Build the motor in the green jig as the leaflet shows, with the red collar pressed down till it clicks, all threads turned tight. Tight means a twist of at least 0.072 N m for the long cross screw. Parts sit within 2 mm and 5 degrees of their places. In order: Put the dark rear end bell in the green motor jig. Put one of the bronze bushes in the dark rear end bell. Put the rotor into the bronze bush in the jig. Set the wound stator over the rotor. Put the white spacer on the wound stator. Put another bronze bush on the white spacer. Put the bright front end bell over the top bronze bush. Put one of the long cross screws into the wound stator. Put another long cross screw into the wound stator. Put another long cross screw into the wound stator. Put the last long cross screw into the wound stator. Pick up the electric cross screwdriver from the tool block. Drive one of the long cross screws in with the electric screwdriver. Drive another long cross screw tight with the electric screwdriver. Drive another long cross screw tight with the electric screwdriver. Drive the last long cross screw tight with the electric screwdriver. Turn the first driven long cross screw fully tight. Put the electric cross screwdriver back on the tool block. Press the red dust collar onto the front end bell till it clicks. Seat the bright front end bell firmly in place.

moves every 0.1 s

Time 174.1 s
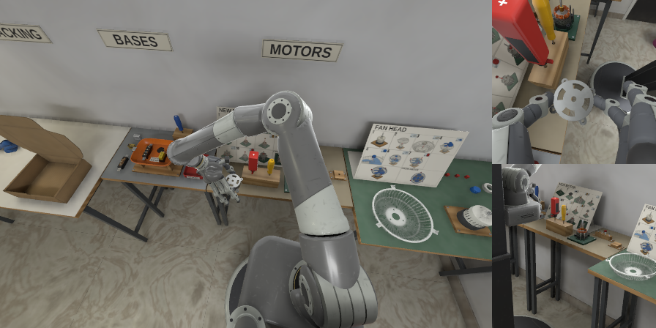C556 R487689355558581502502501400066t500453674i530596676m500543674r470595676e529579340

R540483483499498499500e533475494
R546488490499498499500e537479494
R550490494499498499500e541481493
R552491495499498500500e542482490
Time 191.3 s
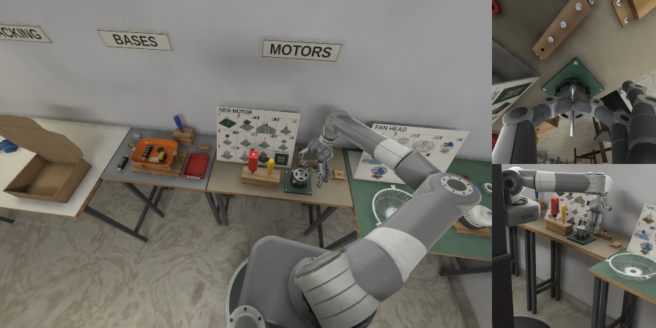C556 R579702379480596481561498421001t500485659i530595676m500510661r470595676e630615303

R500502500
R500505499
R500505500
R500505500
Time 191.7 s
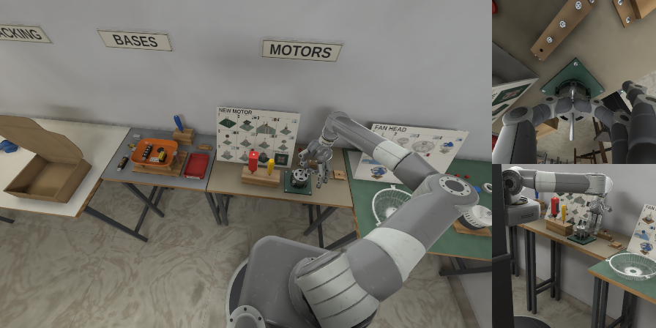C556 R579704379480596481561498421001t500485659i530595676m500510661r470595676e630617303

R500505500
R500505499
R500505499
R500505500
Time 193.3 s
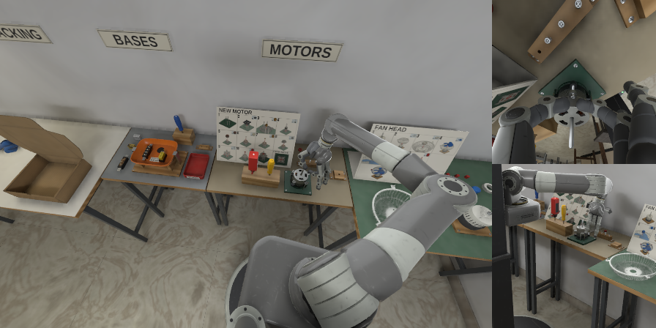C556 R579706379480596481561498421013t500480659i530600674m500516661r470600674e630617303

R500484502501500499500i500517490r500520488
R502485504503500496500i500516489r500518488
R503489508505500494500i500513490r500512491
R505498513507500491500i500510493r500508494
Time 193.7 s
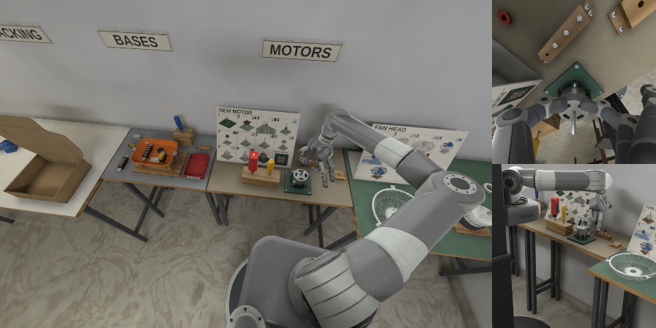C556 R581700382487598487561498421019t500477658i530619661m500520661r470621660e630613303

R507505517510500489500i500506495m500500499e498497503
R507509518511500487500t500501500i500503497r500502498e498500503
R507511519511500486500e496499506
R506512520512500486500i500503497r500501499e495501508
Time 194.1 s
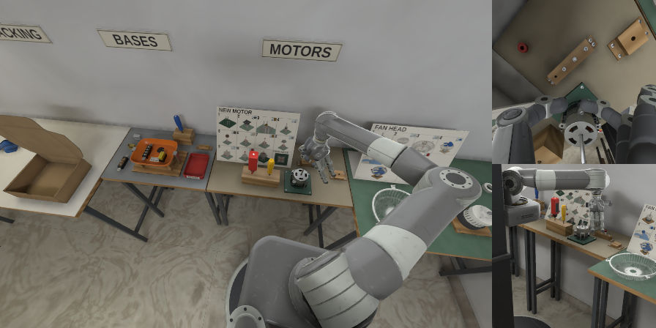C556 R585704391506600503561498421019t500478658i530620661m500520660r470621660e628611305

R507512519512500487500i500503497r500503497
R506511517511500488500i500503497
R505509514509500489500r500504496
R503507510507500492500i500503497
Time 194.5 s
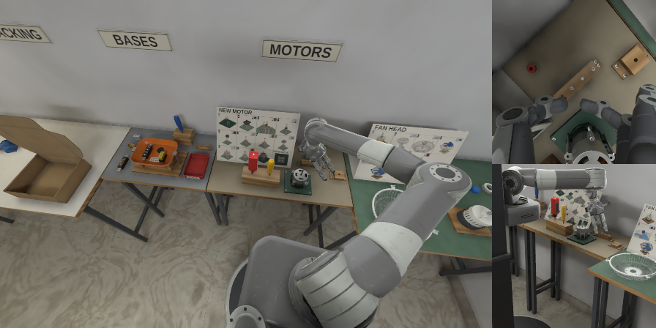C556 R588709398523596517561499421019t500478658i530618663m500520660r470621660e626612309

R502504506505500495500i500503497r500503497
R502502503i500503497
Ri500505496
Rr500503497
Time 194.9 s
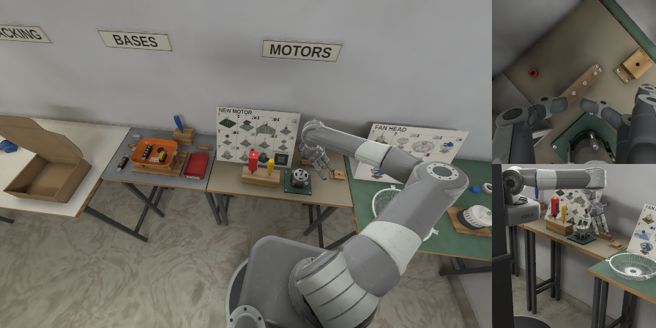C556 R588709399526595520561500421019t500478658i530617663m500520660r470620661e625612310

Ri500506495
Ri500505496r500503497
Ri500504496r500503497
Rr500503497
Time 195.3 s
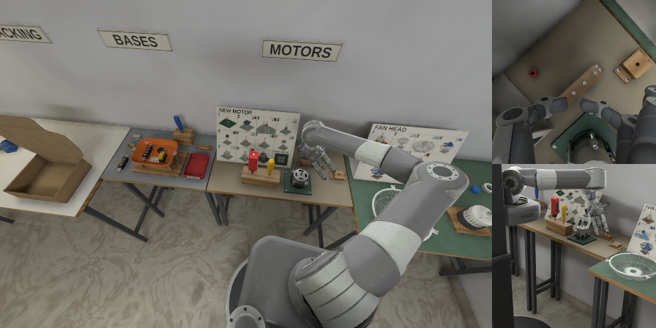C556 R588709399526595520561500421019t500478658i530623658m500520660r470618663e625612310

Rr500506494
hold
hold
R501502501
R503504501
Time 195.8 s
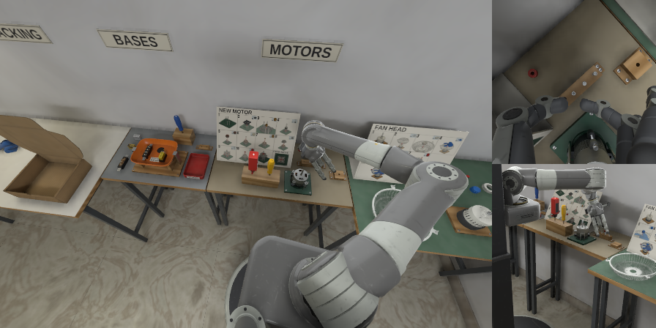C556 R588710400526595520561500421019t500478658i530624657m500520660r470619662e625612310

R504508502
R505510503e502511500
R504510503
R504509502
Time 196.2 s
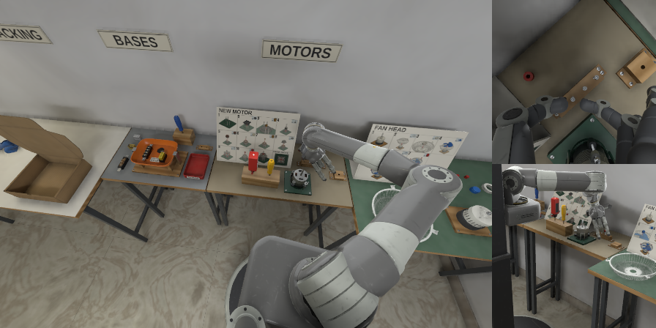C556 R590715401526595520561500421019t500478658i530624657m500520660r470619662e625616310

R502506501500499500500
R500503501
R500501500
hold
hold
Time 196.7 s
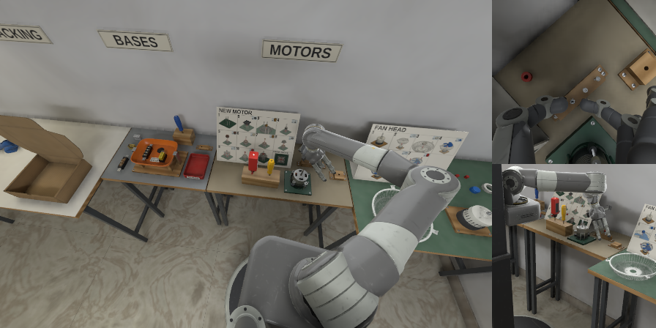C556 R591716401526595520561500421019t500478658i530624657m500520660r470619662e625618310

Rt500505500m500495500
hold
hold
Rt500504500m500495500
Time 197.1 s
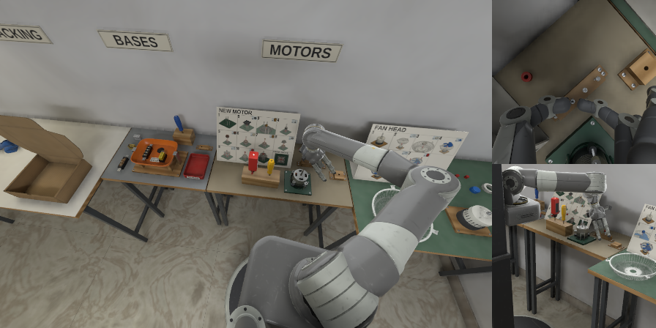C556 R591716401526595520561500421010t500482658i530624657m500515660r470619662e625618310

Rm500495500
Rt500503500m500495500
Rt500504500m500495500
Rt500504500m500495500
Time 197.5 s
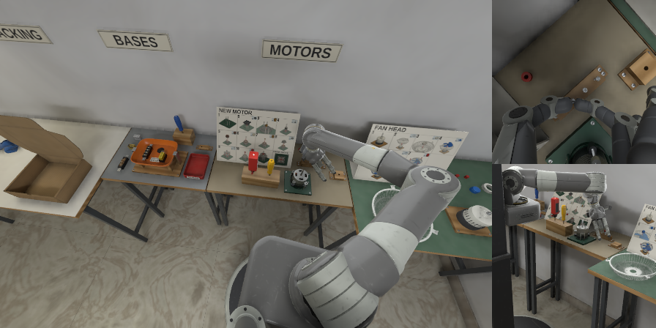C556 R591716401526595520561500421002t500485658i530624657m500510660r470619662e625618310

Rt500500499m500499499
Rt500502498i500497503m500495497r500504497
R500499500t500503497i500493506m500494496r500501500
R500496500t500504497i500493506m500493496r500497502
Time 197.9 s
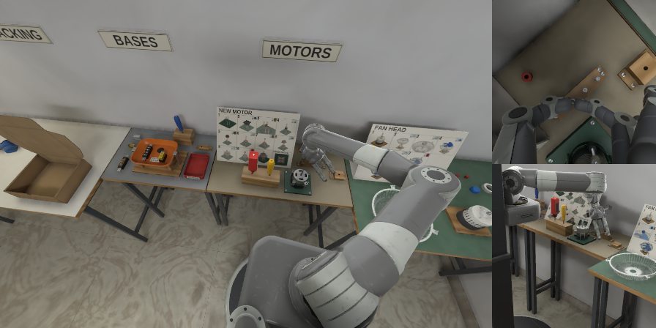C556 R591716401526595520561500421002t500485658i530620661m500510660r470620661e625617310

R500491500t500505497i500492506m500492496r500494505
R500486500i500492506r500494504
R500481500t500506497i500492506m500491495r500497502e501489498
R500477500i500492505m500490494r500497502e502487496
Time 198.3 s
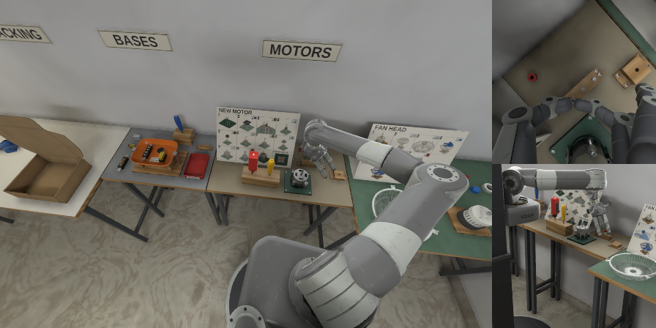C556 R591708401526595520561500421001t500485658i530611668m500510660r470612667e626613309

R498473498i500492505r500492505e501484497
R493471495i500492505e499481499
R486473490i500492505r500494504e498479499
R477476484r500495503e497477499
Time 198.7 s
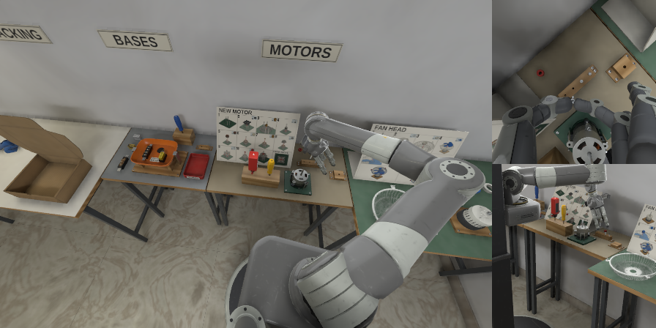C556 R586696398526595520561500421001t500485658i530601674m500510660r470605672e626605308

R469481477e495478501
R464486470e494478501
R465489464e495478499
R469489460e495477497
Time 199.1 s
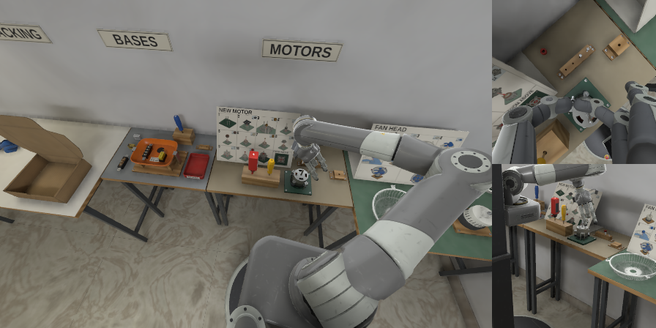C556 R571690383526594521561500421001t500485658i530599675m500510660r470602674e624595307

R474493459e497480495
R479499460e499486495
R485506466e500494497
R490512476e499500501
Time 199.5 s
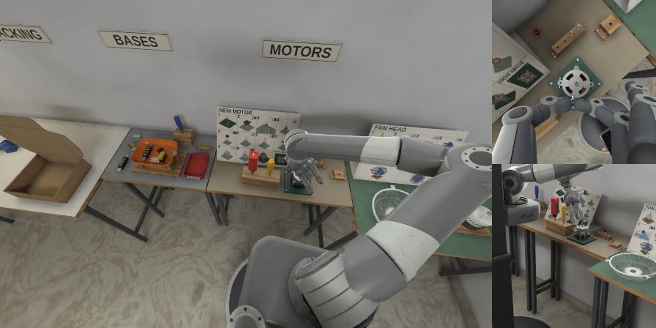C556 R563690368526594521561500421001t500485658i530599675m500510660r470602674e623588306

R494515487e499507504
R497514495e501510504
R499510499
R500504500
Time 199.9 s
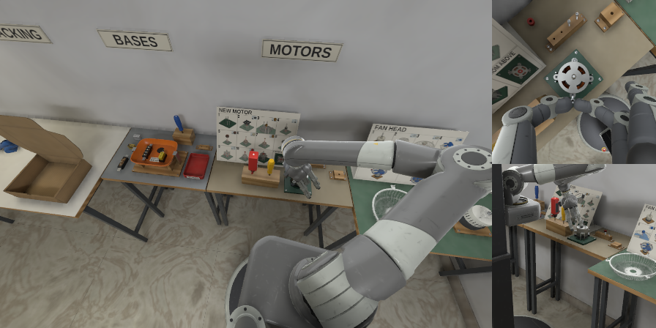C556 R562695365526595520561500421001t500485658i530599675m500510660r470602674e623591307

hold
hold
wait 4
R500501500
R500503501499500499500
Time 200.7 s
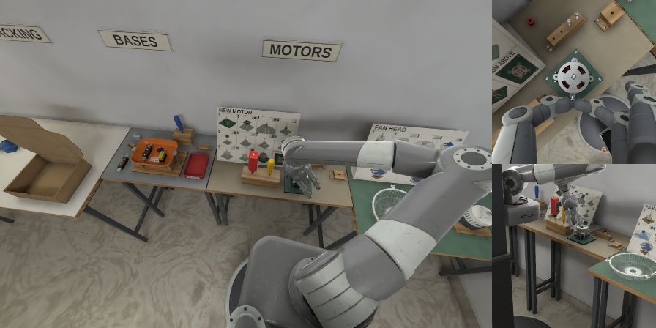C556 R562696365526595520561500421001t500485658i530599675m500510660r470602674e623592307

R500504501499500498500
R499505501
R500505500
R500505500
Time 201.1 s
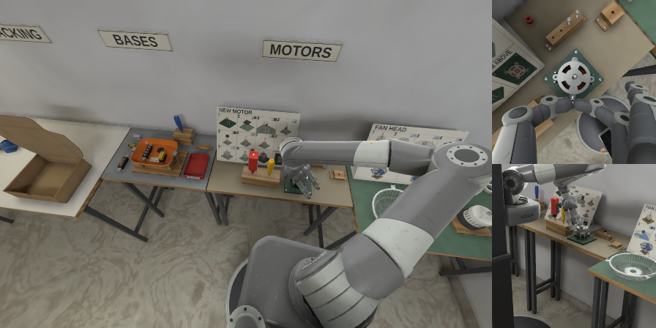C556 R562698366527594519561498421001t500485658i530599675m500510660r470602674e622592309

R500504500
R500504500
R500505500
R500505500
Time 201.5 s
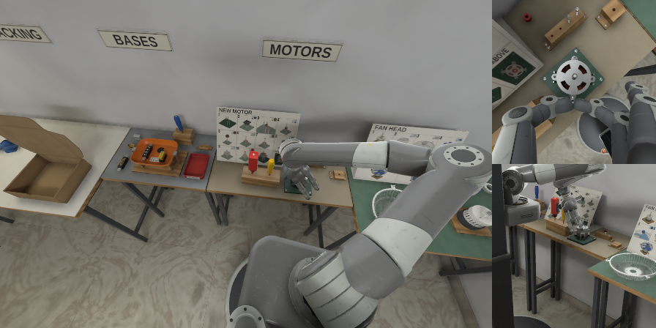C556 R562700366527594519561498421001t500485658i530599675m500510660r470602674e622593310

R500504500
Re501505500
R500502500
R500503500
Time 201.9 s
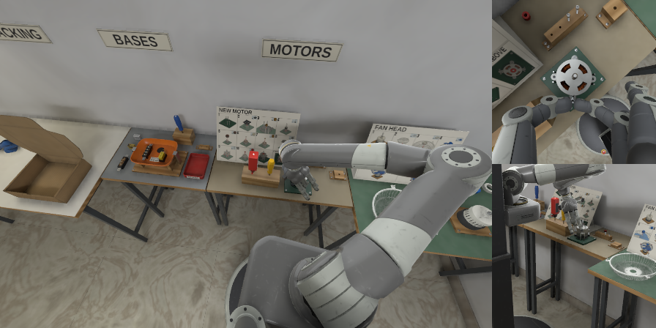C556 R562701366527594519561498421001t500485658i530599675m500510660r470602674e622595310

hold
R500502500
R500502499
R500502500
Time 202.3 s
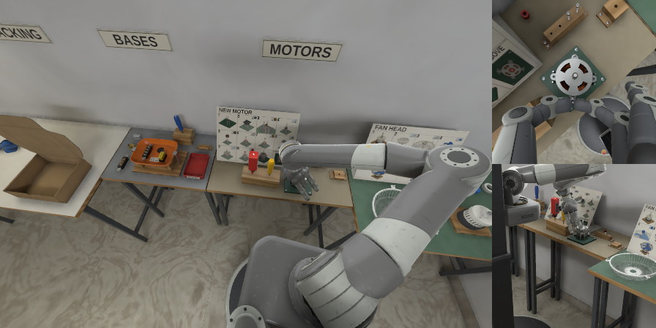C556 R562702366527594519561498421001t500485658i530599675m500510660r470602674e622596310

R500503500
R500504500
R500505500
R500505500
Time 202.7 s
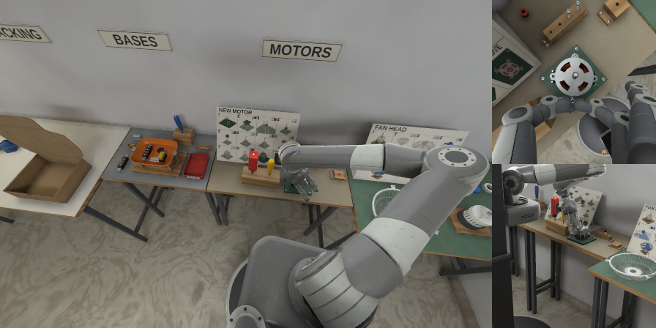C556 R562704366527594519561498421001t500485658i530599675m500510660r470602674e622597311

R500505500
R500505500
R500505499e502507500
R500505499
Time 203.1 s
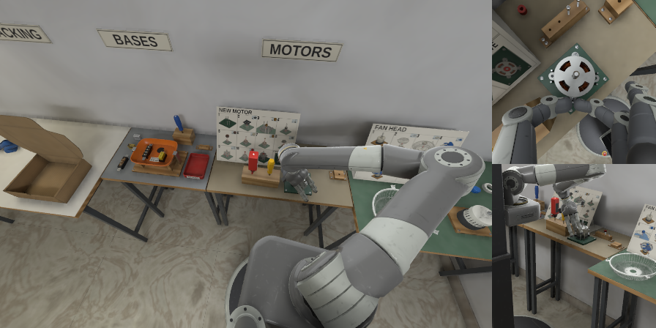C556 R562706366527594519561498421001t500485658i530599675m500510660r470602674e622599311

R500505500
R500505500
R500504500
hold
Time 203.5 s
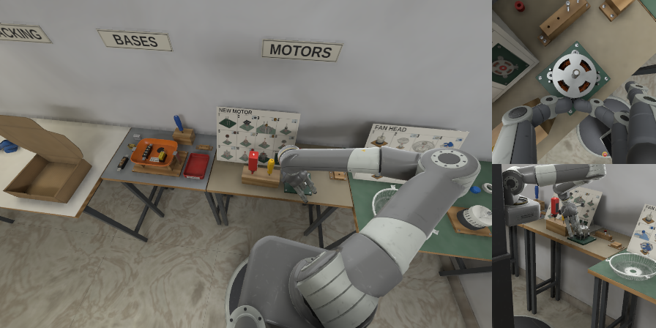C556 R562708366527594519561498421001t500485658i530599675m500510660r470602674e622600312

hold
hold
R500499500t500504498m500495498
R500498500t500500499m500499500
Rt500498500m500502500
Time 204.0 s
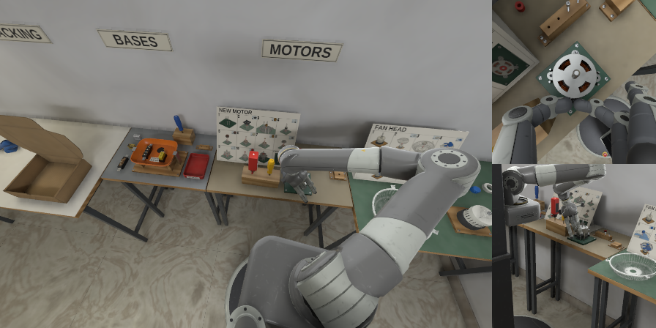C556 R562708366527594519561498421001t500485658i530599675m500510660r470602674e622600312

R500498500t500497500m500503500
R500495500t500495500i500502499m500506500r500501499
R500492500t500493500i500513492m500509500r500512492
R500486499t500495500i500519488r500515490e501492496
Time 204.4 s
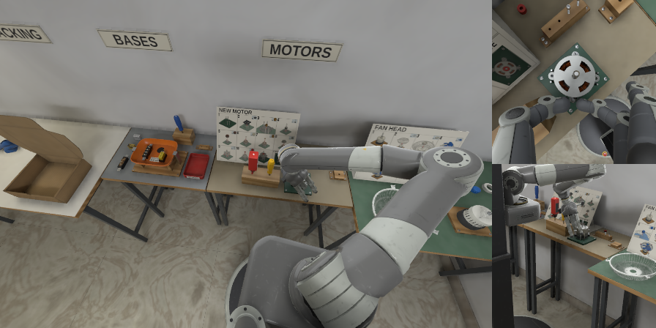C556 R562706366527594519561498421012t500480658i530603673m500515660r470604672e622598311

R500480499499498501500i500518487r500516489e503489492
R500474500498495502500i500512491r500512491e506486487
R501472501497492502500i500508493r500508493e508487484
R502473501496488503500r500505496e512493480
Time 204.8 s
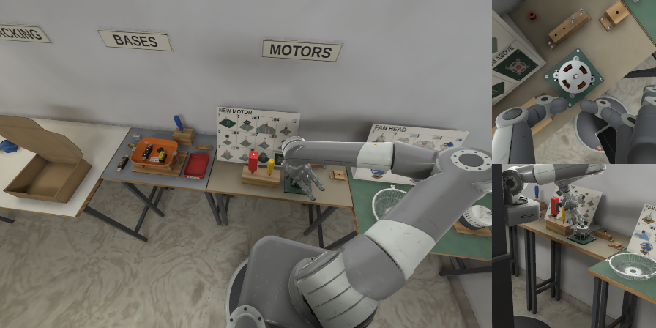C556 R562695366524595519567498426019t500478658i530623659m500520660r470621660e624593306

R503475502495485505500i500502498r500503497
R506481505494483505500i500504496
R509488509494483504500e513514485
R513496514494483504500
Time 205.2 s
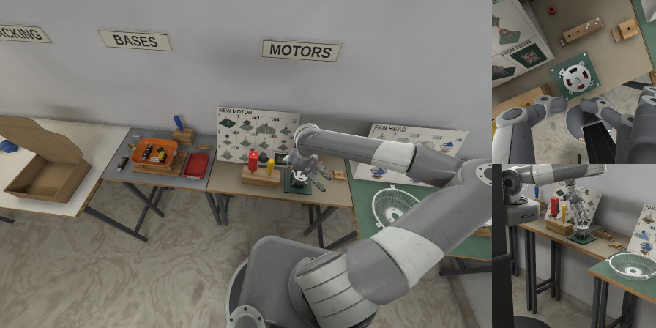C556 R564687368513598515583497445019t500477658i530621660m500520660r470624657e630595298

R517502517493483503500i500503497
R520505518493483503500
R519506519493483503500e503523502
R520506519493483502500i500503497e501524505
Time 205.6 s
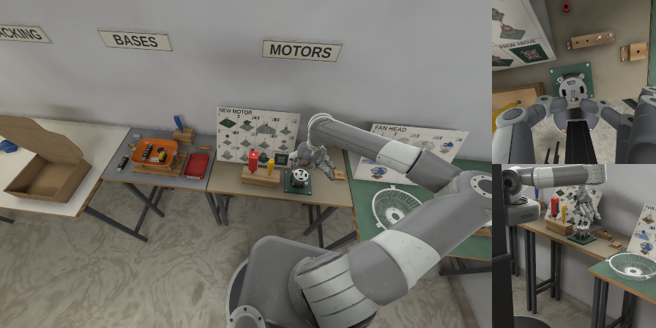C556 R572689375505600506595497469019t500477658i530620661m500520660r470624657e632604297

R519506519493483502500
R518508519493483502500
R518509519493482501500i500503497
R518512518493483499500
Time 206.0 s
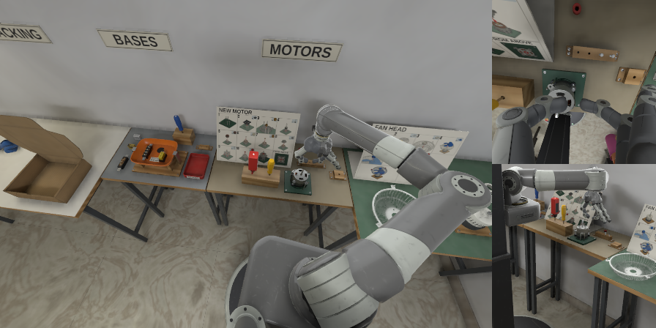C556 R579691383501600497600498492019t500477658i530619662m500520660r470624657e630611302

R516513517494483498500i500503497e489514518
R515514516494483498500i500506494e488517519
R515515516493483498500
R515516516493483497500
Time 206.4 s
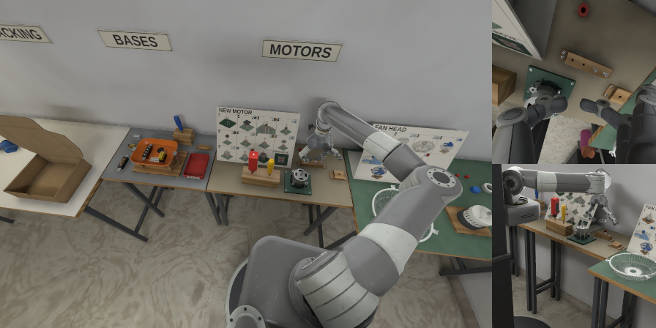C556 R587698391506599486597498523019t500477658i530618662m500520660r470624657e624618311

R514517516493483497500
R515516516494483497500
R515516515494483497500e482516518
R514514514494485497500e482516516
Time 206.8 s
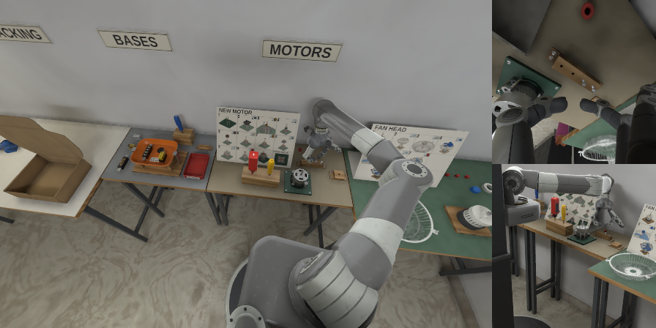C556 R594705397514596477588499548019t500477658i530619662m500520660r470624657e616624320

R511512512495487498500
R508508508497491498500
R505505505499495498500
R502502503500497499500
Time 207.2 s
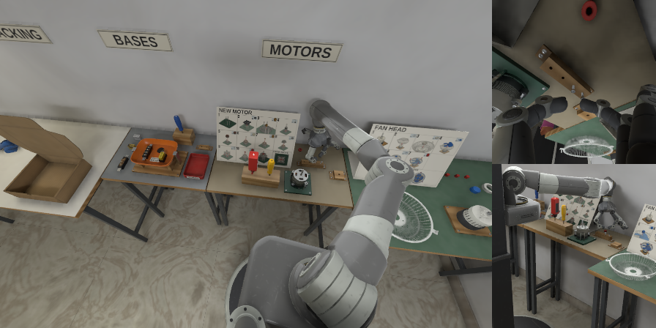C556 R598709401519595474580500560019t500477658i530619662m500520660r470624657e610628325

hold
hold
hold
hold
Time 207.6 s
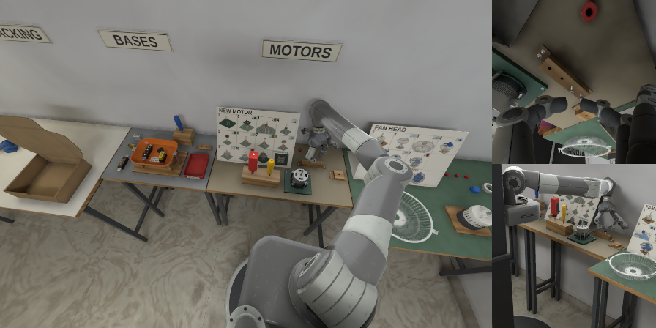C556 R598710401520595474579500561019t500477658i530619662m500520660r470624657e610628325

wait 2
R500502499
R500505499
R500508499
R499510499
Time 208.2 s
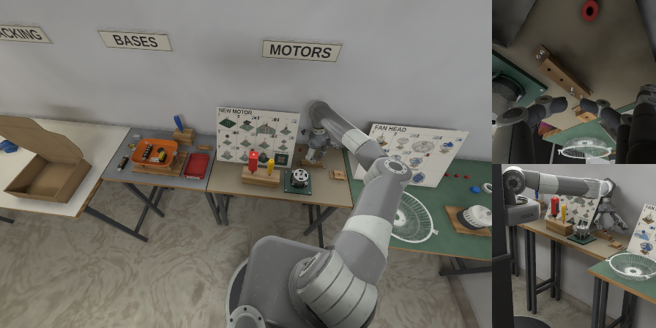C556 R598712401520595474579500561019t500477658i530619662m500520660r470624657e610629325

R499510499
R500509500
R500506500
hold
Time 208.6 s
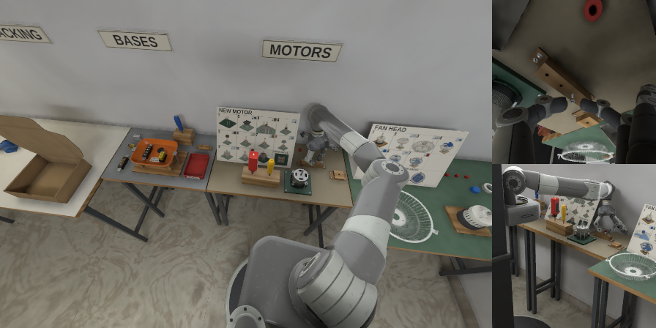C556 R598716401520594474579500561019t500477658i530619662m500520660r470624657e610631325

R500501500
hold
R500500500
hold
hold
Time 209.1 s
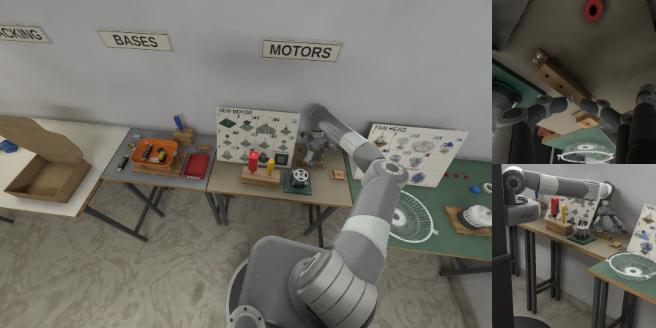C556 R598716401520595474579500561019t500477658i530619662m500520660r470624657e610631325

Rt500505500m500495500
hold
Rt500505500m500495500
Rt500504500m500495500
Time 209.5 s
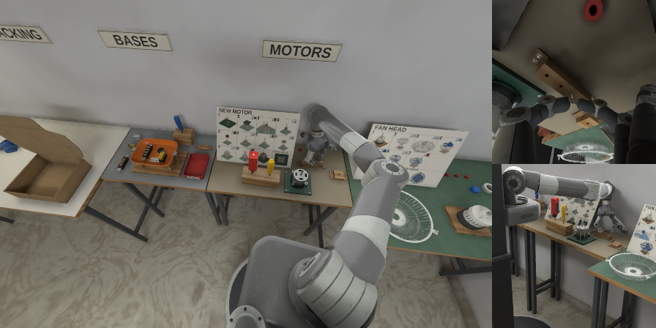C556 R598716401520595474579500561010t500482658i530619662m500515660r470624657e610631325

Rt500504500m500495500
Rt500504500m500495500
Rt500504500m500495500
Rt500501500m500499500
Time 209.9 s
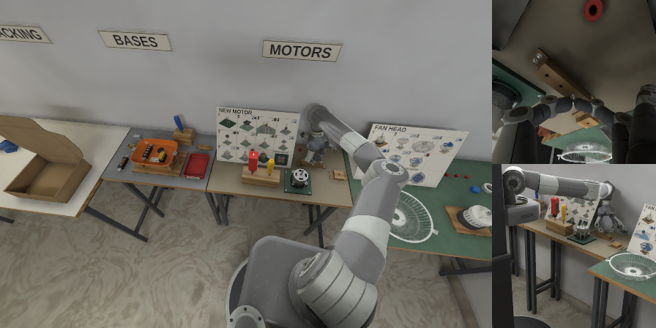C556 R598716401520595474579500561002t500485659i530619662m500510661r470624657e610631325

Rt500501498i500505496m500496497r500499501
Rt500502497i500502498m500495496r500495505
R500499500t500503498i500500499m500494497r500493506
R500496500t500504498i500498502r500493506
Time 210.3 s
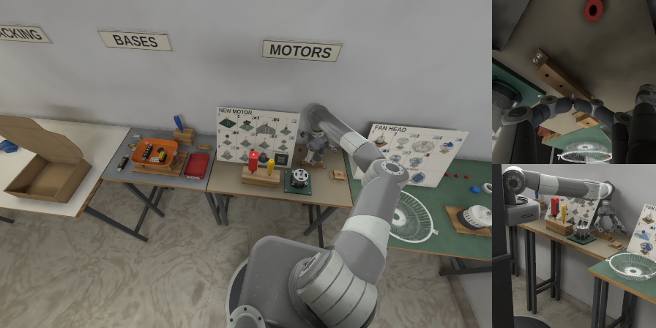C556 R598715401520595474579500561002t500485658i530616664m500510660r470619662e610631325

R500491500t500505498i500498501m500494497r500494505
R500486499t500505497i500498501m500493496r500492505e503494499
R500482499t500506497i500496503m500492496r500494504e503493499
R501478499i500492505m500491495r500494504
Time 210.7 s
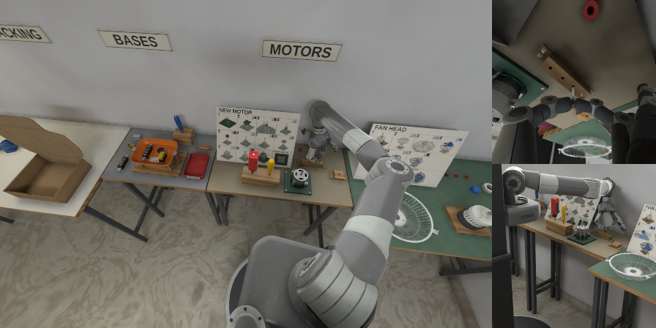C556 R598709401520595475579500561001t500485658i530614666m500510660r470611667e611629325

R500475496i500492505m500490495r500492505
R500474489t500506496i500493505r500492505
R498474480i500492505r500492504
R495474473i500494503r500494503e519479482
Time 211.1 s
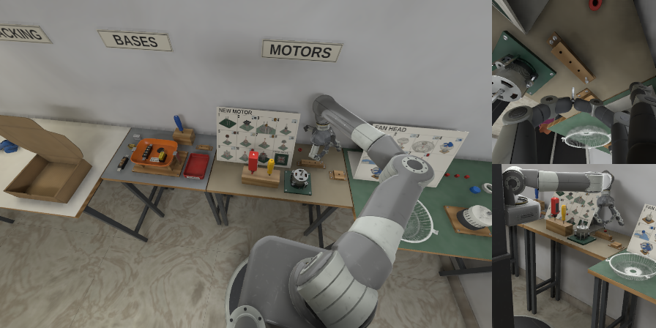C556 R598697394520595475579499561001t500485658i530603673m500510660r470602673e616619321

R488476470i500498501r500494503
R478480471i500498501r500494503
R467485475i500497502e503481495
R458490482e495486504
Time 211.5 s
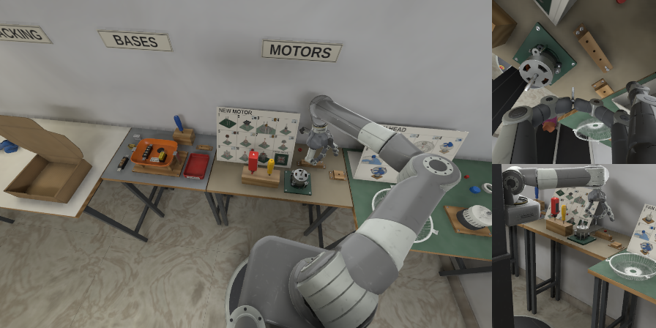C556 R586689383521595475579499561001t500485658i530600675m500510660r470596676e621610315

R454498489e489491511
R454505496i500500499r500499500e483497518
R460511500e483504518
R469515503i500500499e485511516
